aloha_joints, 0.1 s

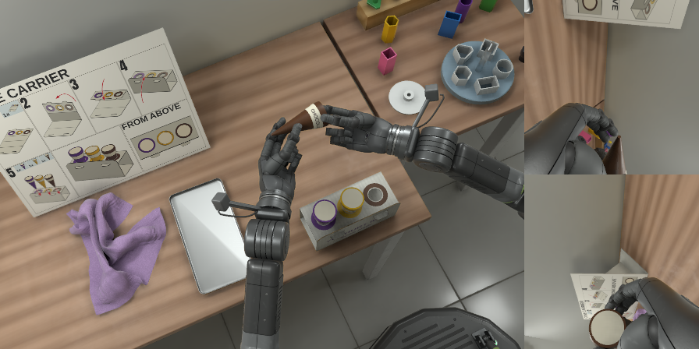R joints 56 0 -42 86 27 -40 158, 620 158 1112, 37 83 42, 66 8 -74, 43, tips 15 17 124, 24 76 125, 6 75 125, -10 43 56, -22 42 51. L joints 48 52 -29 102 73 -36 142, 620 222 1115, 55 -76 35, -62 -8 78, 50, tips 15 -15 124, 24 -79 125, 6 -79 125, -10 -40 66, -21 -39 60. Torso joints 262. Base. Camera 191 401 2067, 36 -9 -93, -41 -91 -7
[0.844, 0.900, -0.513, 1.777, 1.274, -0.626, 2.482, 0.52, 0.015, -0.015, 0.124, 0.024, -0.079, 0.125, 0.006, -0.079, 0.125, -0.010, -0.040, 0.066, -0.021, -0.039, 0.060, 0.981, -0.008, -0.737, 1.492, 0.480, -0.695, 2.755, 0.45, 0.015, 0.017, 0.124, 0.024, 0.076, 0.125, 0.006, 0.075, 0.125, -0.010, 0.043, 0.056, -0.022, 0.042, 0.051, 0.262, 0.000, 0.000, 0.000]

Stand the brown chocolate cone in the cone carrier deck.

[0.840, 0.908, -0.509, 1.771, 1.295, -0.623, 2.463, 0.52, 0.015, -0.015, 0.124, 0.024, -0.079, 0.126, 0.006, -0.079, 0.126, -0.010, -0.040, 0.066, -0.021, -0.039, 0.060, 0.981, -0.008, -0.737, 1.492, 0.479, -0.694, 2.755, 0.30, 0.016, 0.028, 0.122, 0.023, 0.069, 0.124, 0.006, 0.068, 0.123, -0.010, 0.043, 0.056, -0.022, 0.042, 0.051, 0.262, 0.000, 0.000, 0.000]
